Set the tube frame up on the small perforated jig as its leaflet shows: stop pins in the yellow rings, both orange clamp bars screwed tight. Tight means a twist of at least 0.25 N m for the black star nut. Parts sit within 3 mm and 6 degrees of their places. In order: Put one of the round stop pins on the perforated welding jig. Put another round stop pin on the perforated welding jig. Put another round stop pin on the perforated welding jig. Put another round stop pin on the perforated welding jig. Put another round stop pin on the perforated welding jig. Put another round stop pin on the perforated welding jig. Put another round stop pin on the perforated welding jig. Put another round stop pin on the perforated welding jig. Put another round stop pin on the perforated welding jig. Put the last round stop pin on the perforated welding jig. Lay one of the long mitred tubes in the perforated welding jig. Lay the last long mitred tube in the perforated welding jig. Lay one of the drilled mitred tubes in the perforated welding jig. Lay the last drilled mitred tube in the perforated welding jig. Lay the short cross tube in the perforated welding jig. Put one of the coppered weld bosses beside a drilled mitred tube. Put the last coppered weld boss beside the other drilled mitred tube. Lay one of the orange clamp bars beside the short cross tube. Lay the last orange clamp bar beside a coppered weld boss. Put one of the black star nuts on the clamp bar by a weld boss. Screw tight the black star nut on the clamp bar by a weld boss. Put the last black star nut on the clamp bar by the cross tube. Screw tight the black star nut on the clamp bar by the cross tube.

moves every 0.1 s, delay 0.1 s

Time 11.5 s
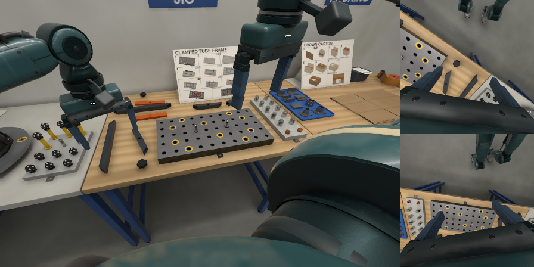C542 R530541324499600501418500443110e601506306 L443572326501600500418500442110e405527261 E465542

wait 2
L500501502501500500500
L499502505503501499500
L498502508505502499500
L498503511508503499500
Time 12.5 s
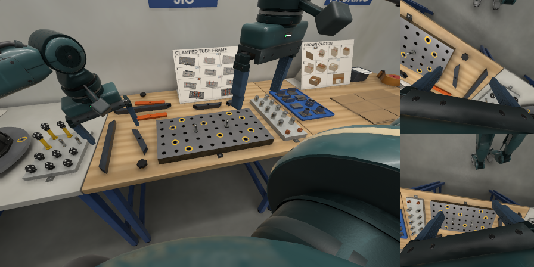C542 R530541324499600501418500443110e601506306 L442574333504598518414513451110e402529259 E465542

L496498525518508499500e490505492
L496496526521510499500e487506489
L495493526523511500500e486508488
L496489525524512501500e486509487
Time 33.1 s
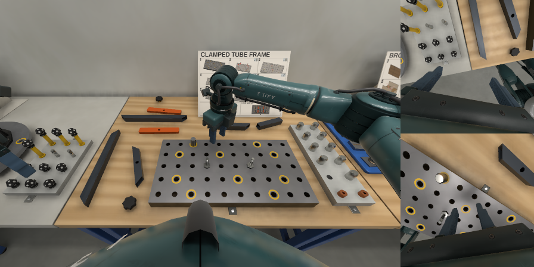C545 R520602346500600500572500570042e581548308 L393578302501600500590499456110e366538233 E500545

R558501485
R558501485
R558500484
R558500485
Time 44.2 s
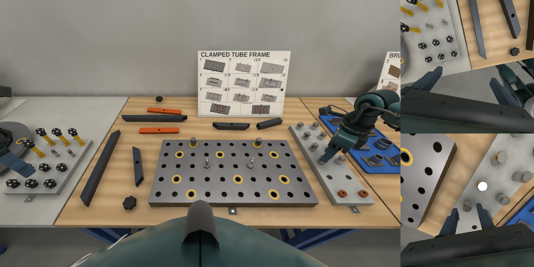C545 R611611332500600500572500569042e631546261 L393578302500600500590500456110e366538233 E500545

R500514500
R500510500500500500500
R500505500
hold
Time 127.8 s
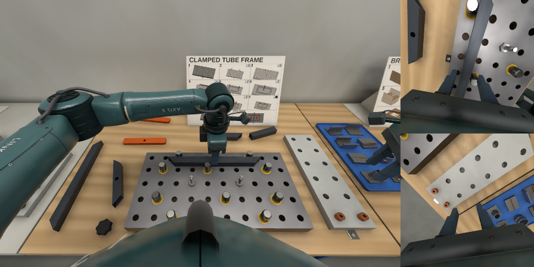C545 R619593307499600500538500592042e635538234 L510605328501600500504500400048e438550311 E500545

L440495494499481500500
L437500494499477500500e442496482
L438501494499475500500
L437500494499473500500
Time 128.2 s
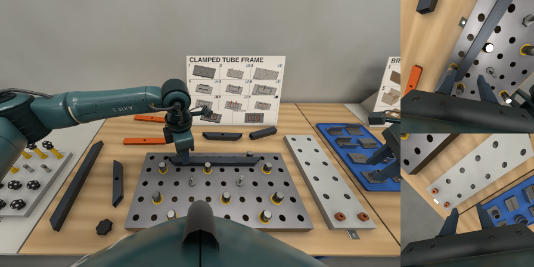C545 R619593307499600500538500592042e636538234 L485602326502600500533499406048e414548306 E500545

L437500493499471500500
L438500493500470501500
L438500494500469501500
L437501494499469500500
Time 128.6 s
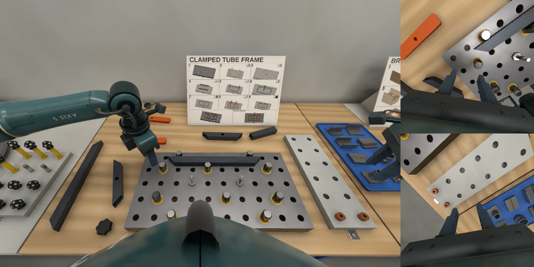C545 R619593307499600500538500592042e636538234 L458602323502600501570499428048e392547292 E500545

L437501494499470500500
L437500494500471500500
L438500494500473500500
L438500494499474500500
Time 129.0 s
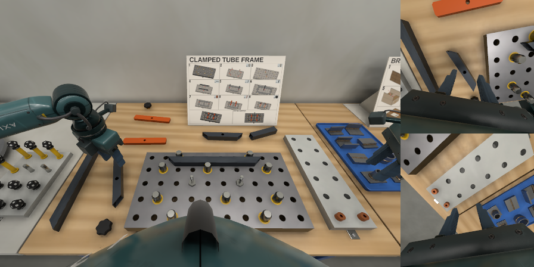C545 R619593307499600500538500592042e636538234 L431602320502600501594498465048e376545272 E500545

L439501494499476500500
L443506494500480501500
L451514495500485501500
L467522497500490501500
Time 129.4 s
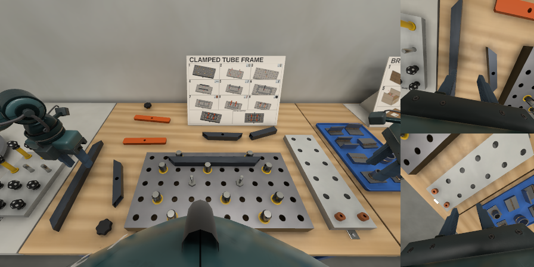C545 R619593307499600500538500592042e636538234 L406604318502600501600498497048e368543254 E500545

L481526498500495500500
L492522499500498500500
L498516500
L500509500
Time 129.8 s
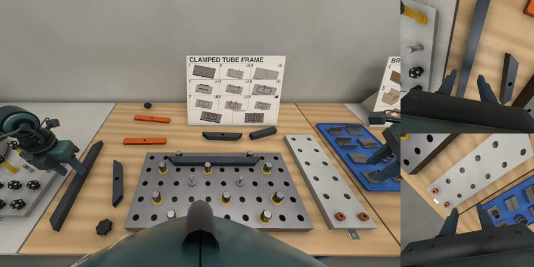C545 R619593307499600500538500592042e636538234 L399614317502600501600498505048e367543249 E500545

L500503500
hold
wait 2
L501506501
L502512501
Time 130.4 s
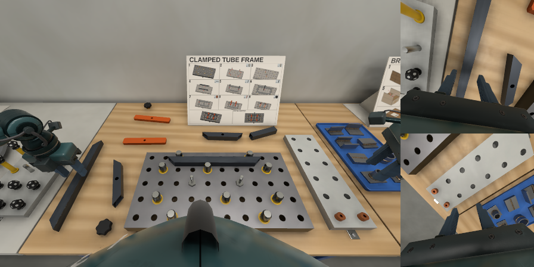C545 R619593307499600500538500592042e636538234 L399615317502600501600498505048e367544250 E500545

L502515501
L501515500
L501513500
L500510499e501500504
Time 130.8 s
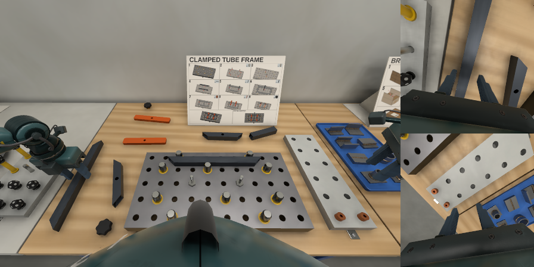C545 R619593307499600500538500592042e636538234 L399621318502600501600498505048e368545251 E500545

Le500496502
hold
hold
L500500500500500500460
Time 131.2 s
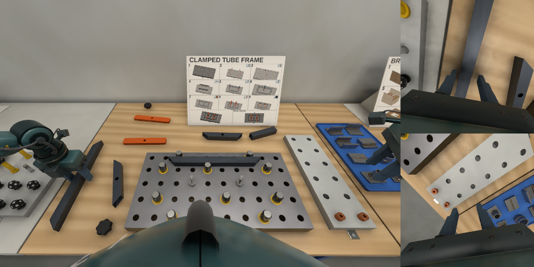C545 R619593307499600500538500592042e635538234 L399623317502600501600498505048e368545252 E500545

L500500500500500501460
L500500500500500501460
L500500500500500500464
hold
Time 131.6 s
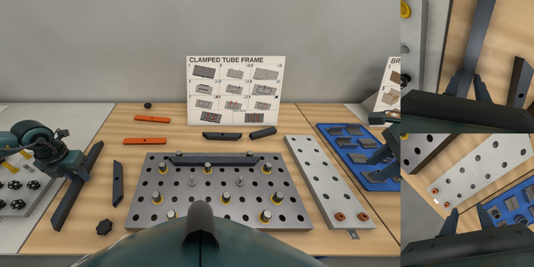C545 R619593307499600500538500592042e636538234 L399623317501600501600499505026e368545252 E500545

hold
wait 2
L500492501
L501482501
L503466500
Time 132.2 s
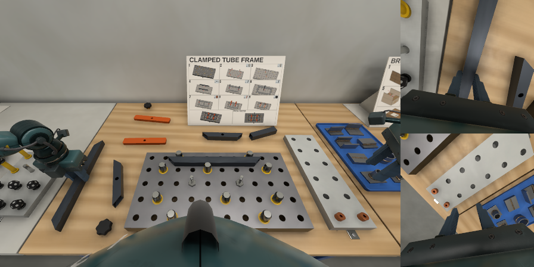C545 R619593307499600500538500592042e636538234 L399623317501600501600499505025e368545252 E500545

L507455498500501500500
L519452496500506500500
L533459493500513500500
L547475490500518500500
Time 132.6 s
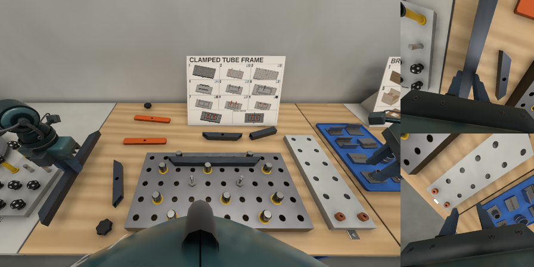C545 R619593307499600500538500592042e636538234 L401609317501600501600499503025e367542250 E500545

L555489487500521500500
L558497486500523500500
L558499486500525500500
L558499486499527500500
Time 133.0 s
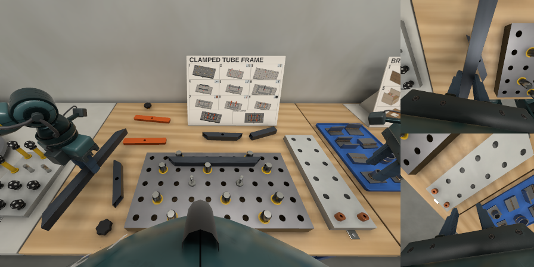C545 R619593307499600500538500592042e636538234 L425600311501600501596499472025e370543259 E500545

L557499487499527500500e523504545
L558499487500528500500e526503546
L558499486500529500500e532505547
L558499486500529500500e541505548
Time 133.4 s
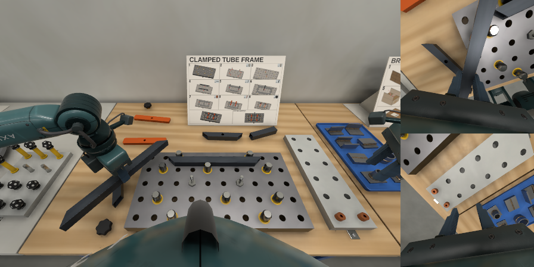C545 R619593307499600500538500592042e636538234 L449600306500600500577500436025e379545278 E500545

L558499486500529500500e546504546
L557498487500527500500e551503542
L558498486500526499500e555504537
L557499487500524499500e558502531
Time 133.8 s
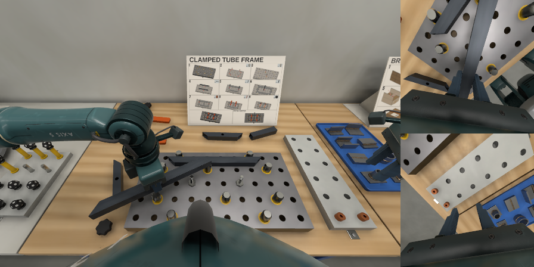C545 R619592307499600500538500592042e636538234 L474600299499600500543500410025e399547298 E500545

L556499487500522500500
L552500488500518500500
L546501489500515499500
L537504491500511499500
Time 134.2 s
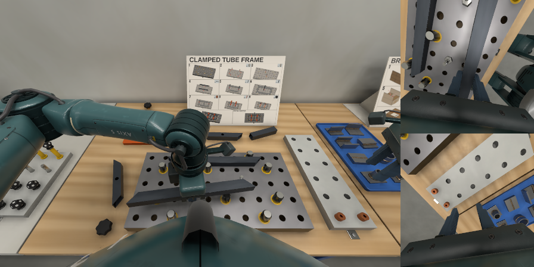C545 R619593307499600500538500592042e635538234 L498600294498600500512500401025e425548309 E500545

L528507494500507499500
L516510497
L505510499
L500506500
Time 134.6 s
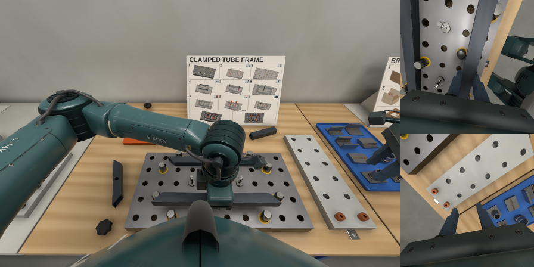C545 R619593307499600500538500592042e635538234 L510603291499600500500500400025e438550311 E500545

L499501501500500500500
L500499501
hold
hold
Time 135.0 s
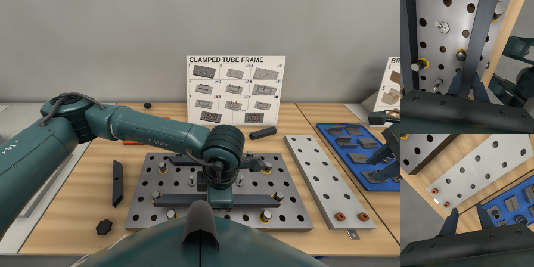C545 R619593307499600500538500592042e635538234 L510605291499600500500500400025e438551311 E500545

hold
L503499499500500499500
L505500498500500498500
L504501499
L502502500
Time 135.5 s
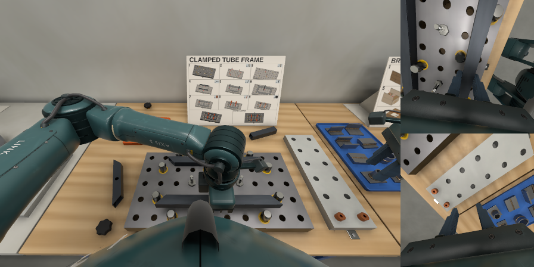C545 R619593307499600500538500592042e635538234 L511606291501600500500500400025e438552311 E500545

L501504500
L500505500
L500507499
L500509499
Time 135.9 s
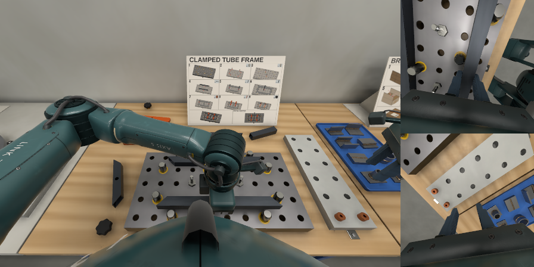C545 R619593307499600500538500592042e635538234 L512608291501600500500500400025e439553311 E500545

L500510498
L500510499
L500509499
L500506499
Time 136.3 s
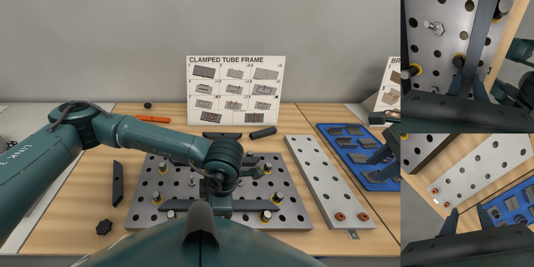C545 R619593307499600500538500592042e635538234 L512613290501600500500500400025e439555310 E500545

L499504499
L500503499
hold
L500502500
hold
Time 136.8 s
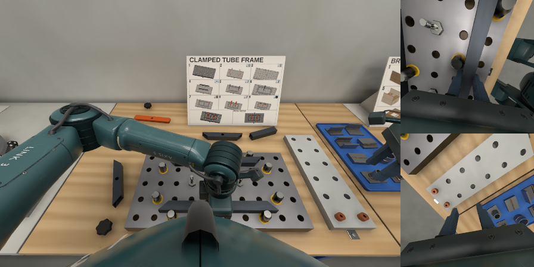C545 R619593307499600500538500592042e636538234 L512614290501600500499500400025e439556310 E500545

hold
L500503499500500500523
hold
L500502500
hold
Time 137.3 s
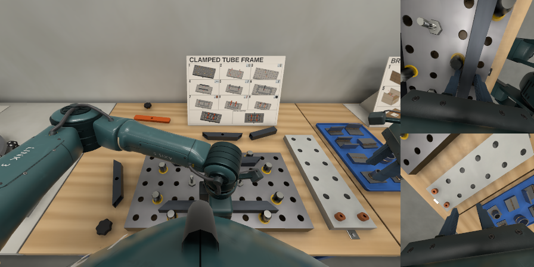C545 R619593307499600500538500592042e636538234 L512615290501600499499499400037e438557310 E500545

hold
hold
hold
hold
L500491500
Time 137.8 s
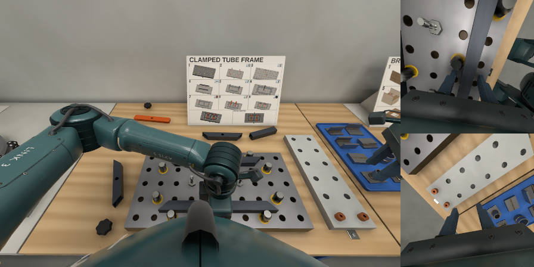C545 R619593307499600500538500592042e636538234 L512615290501600499500499400048e438557310 E500545

L498481501500499500500
L486473504500494500500
L472471509500488500500
L458480514500478500500
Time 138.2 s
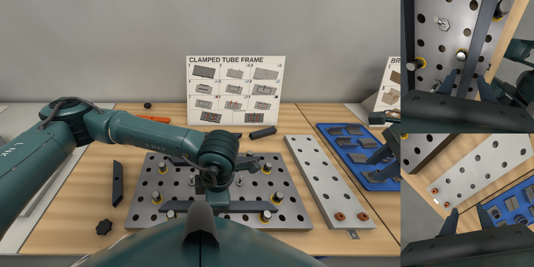C545 R619593307499600500538500592042e635538234 L508606292501600500505500400048e436553310 E500545

L449491516500470500500
L447498516500465500500
L451500515500464501500
L454500514499464501500
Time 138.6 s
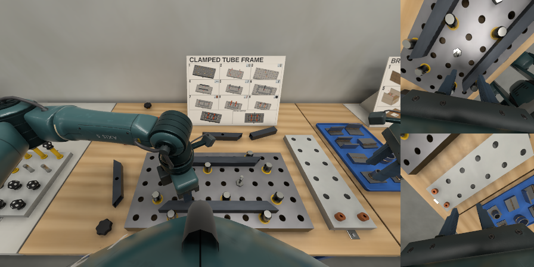C545 R619593307499600500538500592042e636538234 L487602298502600501548500412048e414550305 E500545

L456500514499465500500
L456500514500464500500
L457501514500464501500
L457501514500464501500
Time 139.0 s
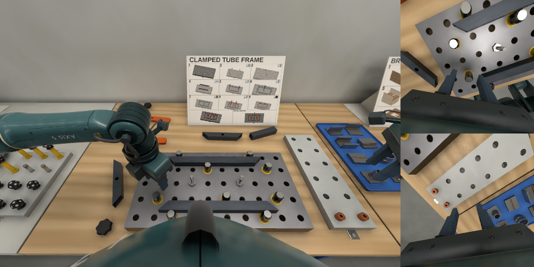C545 R619593307499600500538500592042e636538234 L468602304502600501586499449048e395550294 E500545

L455500515500465500500e468493467
L452500516500465500500e470492465
L450501516500465500500e474492465
L451507515500468501500
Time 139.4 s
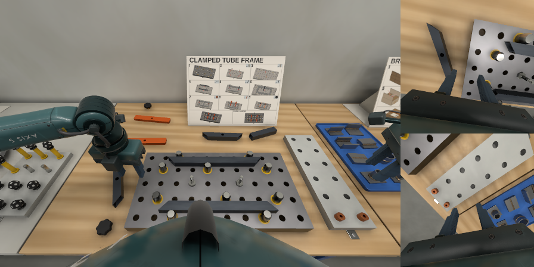C545 R619593307499600500538500592042e636538234 L449603311501600501600499499048e381548280 E500545

L456513514500474501500
L469521509500483500500
L483525505501491500500
L493522502
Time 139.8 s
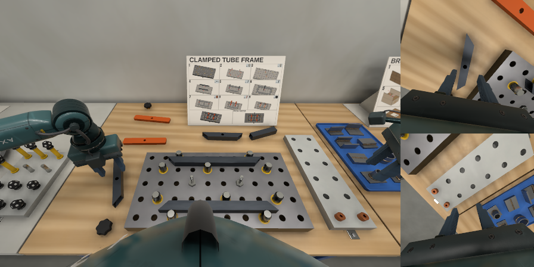C545 R619593307499600500538500592042e636538234 L433608315501600501595499531048e374547268 E500545

L498515501
L500509500500500500500
hold
hold
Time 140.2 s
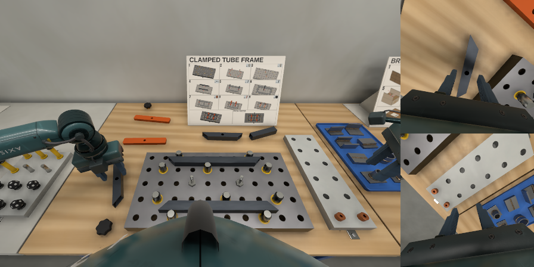C545 R619593307499600500538500592042e636538234 L431615316501600501594499534048e374549267 E500545

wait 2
L500506500499500501500
L500512499
L500516499499500500500
L500516499
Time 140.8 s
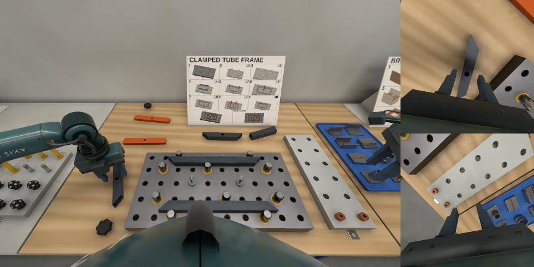C545 R619593307499600500538500592042e636538234 L431618316500600500594500534048e374550268 E500545

L500514499
L500510500
L500505500
hold
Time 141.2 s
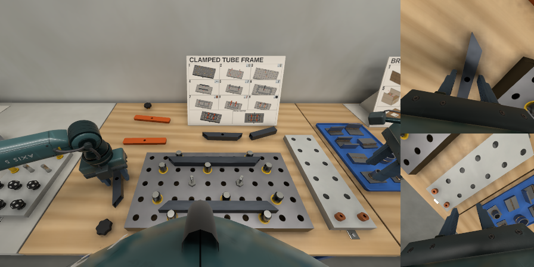C545 R619593307499600500538500592042e636538234 L431623316500600500594500534048e375552268 E500545

L500500500
L500500500500500500460
L500500500500500500460
L500500500500500500460
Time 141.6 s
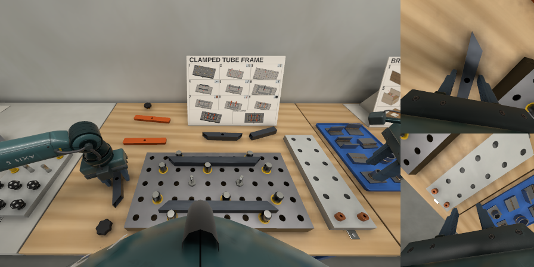C545 R619593307499600500538500592042e636538234 L431624316500600500594500534044e375552268 E500545

L500500500500500500464
hold
hold
hold
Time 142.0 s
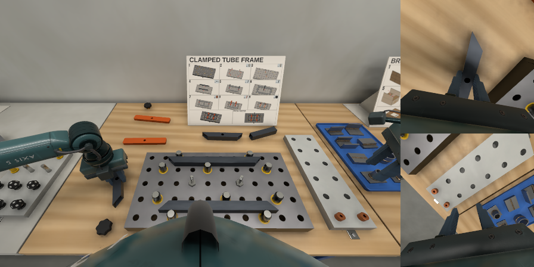C545 R619593307499600500538500592042e636538234 L431624316500600500594500534025e375552268 E500545

hold
L500491500
L501479500
L504464500
L509454500500501500500
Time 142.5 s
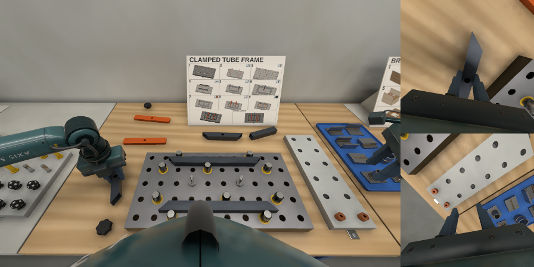C545 R619593307499600500538500592042e636538234 L432618315500600500594500534025e374551268 E500545

L525454498500506500500e507486517
L541463495500511501500
L553479493500514501500
L559492493500516500500
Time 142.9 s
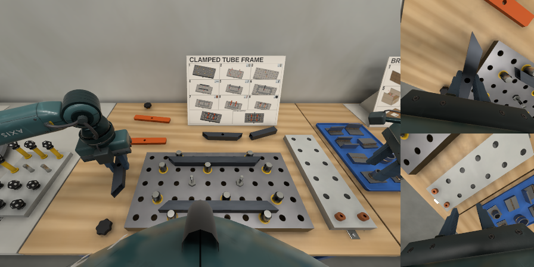C545 R619592307499600500538500592042e636538234 L444601314499600501597500524025e377546275 E500545

L558499493500515500500
L553501493501512500500
L544503494501509499500
L534506495500506499500
